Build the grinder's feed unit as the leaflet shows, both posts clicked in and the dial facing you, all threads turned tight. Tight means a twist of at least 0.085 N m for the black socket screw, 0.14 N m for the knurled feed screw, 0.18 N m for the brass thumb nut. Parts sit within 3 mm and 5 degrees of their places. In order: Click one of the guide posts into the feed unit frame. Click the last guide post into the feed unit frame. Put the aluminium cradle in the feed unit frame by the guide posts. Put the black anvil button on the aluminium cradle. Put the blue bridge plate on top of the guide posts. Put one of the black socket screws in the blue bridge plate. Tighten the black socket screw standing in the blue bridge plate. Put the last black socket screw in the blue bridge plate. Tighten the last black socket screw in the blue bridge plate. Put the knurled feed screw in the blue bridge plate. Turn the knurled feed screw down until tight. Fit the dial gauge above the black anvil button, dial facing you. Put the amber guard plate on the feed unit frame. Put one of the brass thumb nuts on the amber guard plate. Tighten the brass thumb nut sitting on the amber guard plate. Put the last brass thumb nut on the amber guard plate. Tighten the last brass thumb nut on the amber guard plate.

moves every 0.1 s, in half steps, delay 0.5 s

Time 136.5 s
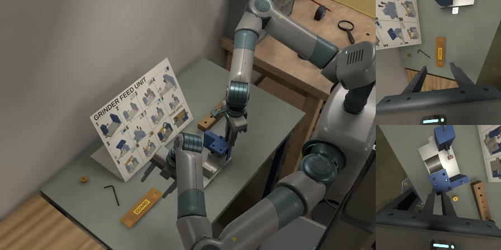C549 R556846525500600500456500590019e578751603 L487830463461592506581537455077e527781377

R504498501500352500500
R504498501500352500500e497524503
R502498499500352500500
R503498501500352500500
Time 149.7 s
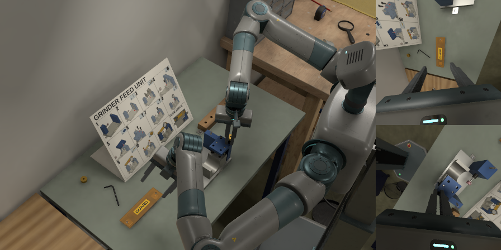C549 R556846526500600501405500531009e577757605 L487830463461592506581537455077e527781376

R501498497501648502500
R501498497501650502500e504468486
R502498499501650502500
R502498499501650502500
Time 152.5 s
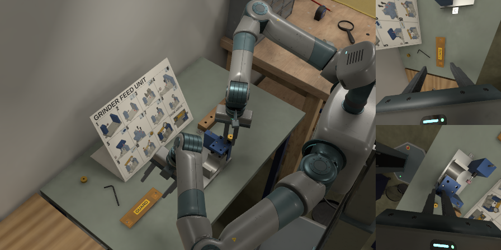C549 R556846526500600500400500502019e577759605 L487830463461592506581537455077e527781377

R503498501500352500500e496522501
R503500501500352500500
R503498501500352500500
R503498501500352500500
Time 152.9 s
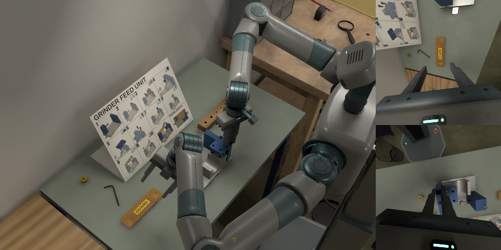C549 R556846525500600500429500429019e577762606 L487830463461592506581537455077e527781377

R503498501500350500500e498516501
R504500501500350500500
R504498501500358500500
R504498501501396502500
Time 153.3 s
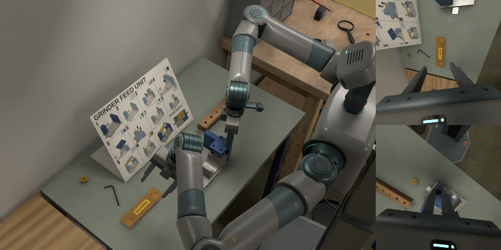C549 R556846525500600500501500400019e576766607 L487830463461592506581537455077e527781377

R503498501501440502500
hold
R502498499500492500500
hold
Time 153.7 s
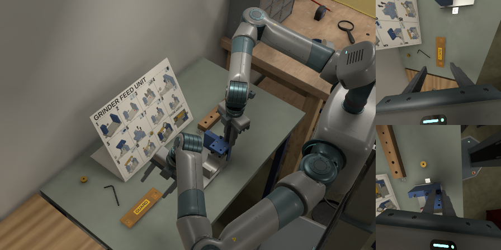C549 R556846526500600500573499431019e576768607 L487830463461592506581537455077e527781377

hold
hold
R503500501500544500481
R503500501500590500500e501486497
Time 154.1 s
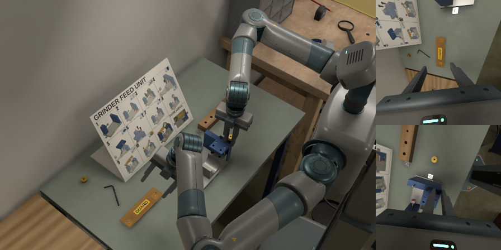C549 R556846526500600500588500453019e576769607 L487830463461592506581537455077e527781377

R504498501500628500500
R504498501500642500500
R504498501500646500500
R506498500500648500500
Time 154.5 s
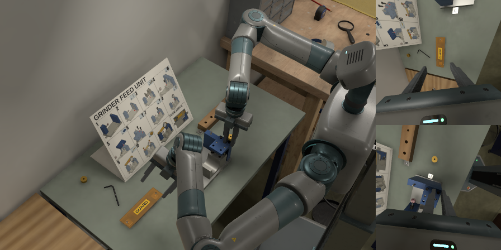C549 R556846525500600500587500450009e576769607 L487830463461592506581537455077e527781377

R506498500500648500500
R506498500500648500500e501480496
R506498498500648500500
R506498498500644500500
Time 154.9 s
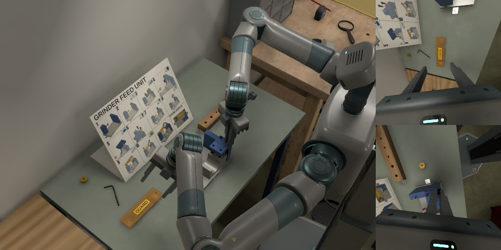C549 R556846526500600500533500406009e576766607 L487830463461592506581537455077e527781377

R506498498500620500500
R506498498500590500500
R506498498500566500500
R505498496500554500500
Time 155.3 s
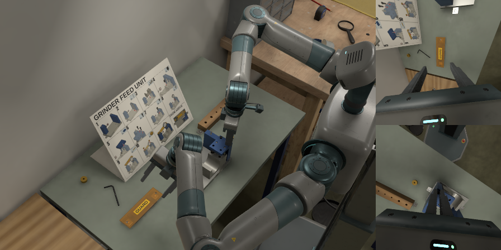C549 R556846526500600500465500406009e577765607 L487830463461592506581537455077e527781377

R505498496498550501500e501490497
R505498496498554501500
R505498496498578501500
R503498497498608501500
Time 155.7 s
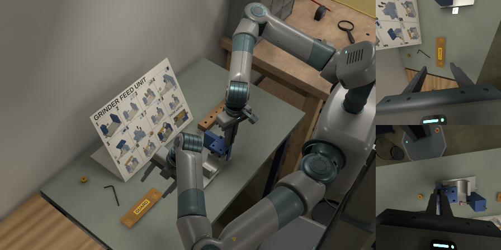C549 R556846526500600501414500449009e577762606 L487830463461592506581537455077e527781376

R503498497498630501500
R503498497498642501500e503480495
R503498497498646501500
R503498497498648501500
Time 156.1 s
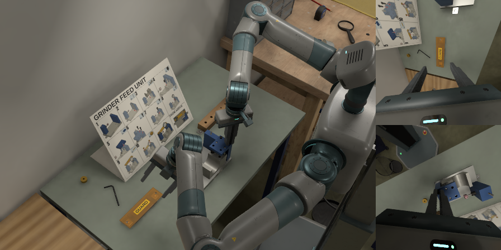C549 R556846526500600501404500472009e577760606 L487830463461592506581537455077e527781376

R503498497499648503500e503474491
R501498497499650503500
R501498497499650503500
R501498497501650502500e503472489
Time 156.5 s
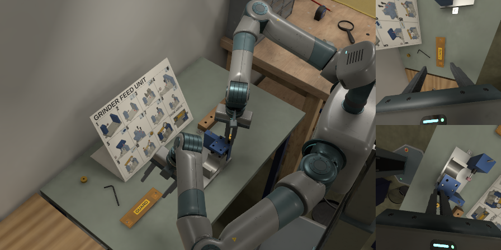C549 R556846526500600501412500547009e577757604 L487830463461592506581537455077e527781376

R501498497501648502500
R502498499501648502500e505462484
R502498499501648502500
R502498499501648502500
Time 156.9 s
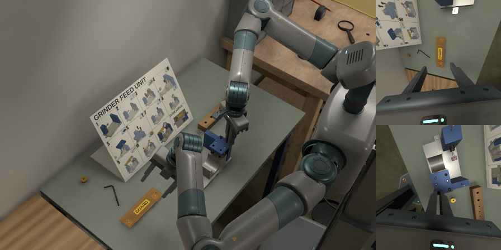C549 R556846526500600500473500596009e578752603 L487830463461592506581537455077e527781376

R502498499501648502500
R502498499500634500500
R503498501500560500500
R503498501500474500510e499504504
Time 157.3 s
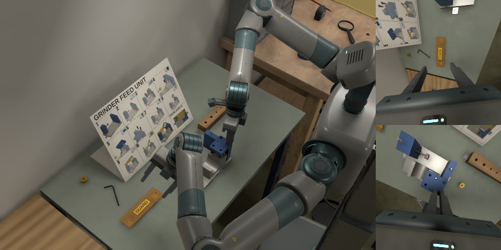C549 R556846526500600500541500591009e578749602 L487830463461592506581537455077e527781376

R503498501500402500500
R503498501500368500500
R503498501500356500500
R503498501500352500500
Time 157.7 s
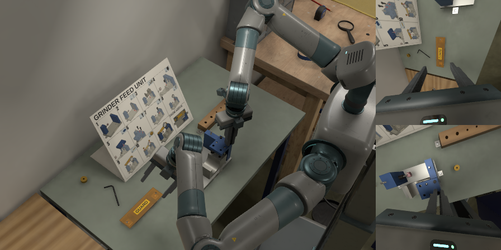C549 R556846525500600500593500537009e579743599 L487830463461592506581537455077e527781377

R503498501500352500500
R503498501500352500500e494534513
R504498499500352500500
R504498501500352500500
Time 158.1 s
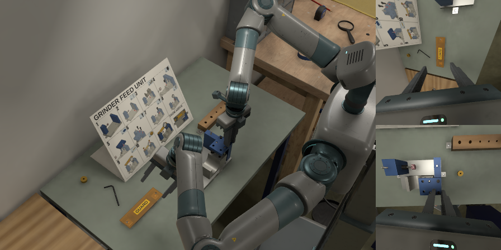C549 R556846525500600500560500580019e579746601 L487830463461592506581537455077e527781377

R504500501500350500500e497528509
R503500501500350500500
R503500501500350500500
R503498501499352498500
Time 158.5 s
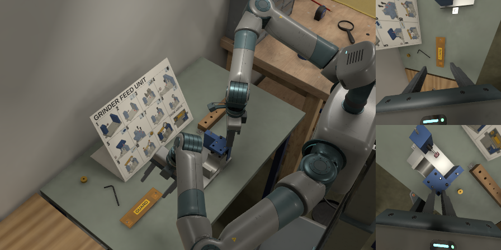C549 R556846526500600500485500599019e578752603 L487830463461592506581537455077e527781377

R503498501499352498500
R503498501500352500500e496526506
R502498499500352500500
R502498499500352500500
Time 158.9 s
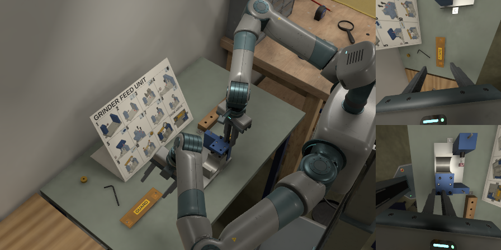C549 R556846525500600500424500566019e578755604 L487830463461592506581537455077e527781377

R504500501500352500500e497524503
R504500501500350500500
R503498501500350500500
R503498501500350500500e499516503
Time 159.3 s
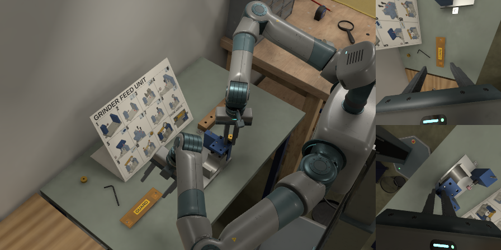C549 R556846526500600500402500482019e577760606 L487830463461592506581537455077e527781377

R503498501500352500500
R503498501500352500500
R503498501500352500500
R503498501500352500500
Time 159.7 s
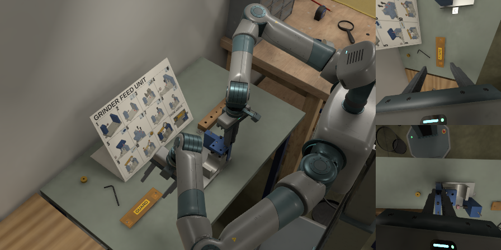C549 R556846525500600500445500417019e577764606 L487830463461592506581537455077e527781377

R503498501500352500500e498516501
R503498501500358500500
R503498501500394500500
hold
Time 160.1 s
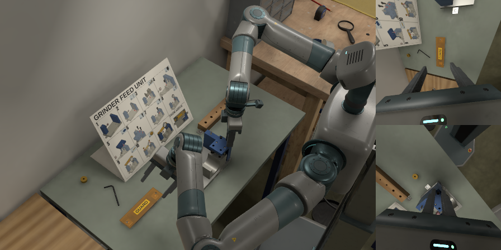C549 R556846525500600500512500401019e577765607 L487830463461592506581537455077e527781377

hold
hold
hold
hold
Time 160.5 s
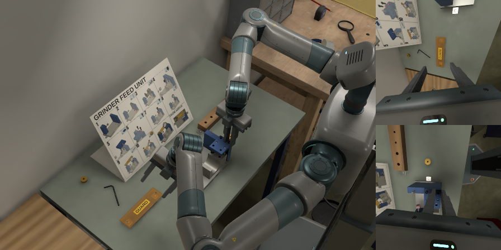C549 R556846526500600500582500443019e576769607 L487830463461592506581537455077e527781377

R504498499501544502481
R504498499501588502500
R504498499500626500500e499488496
R504498499500642500500
R504498499500648500500
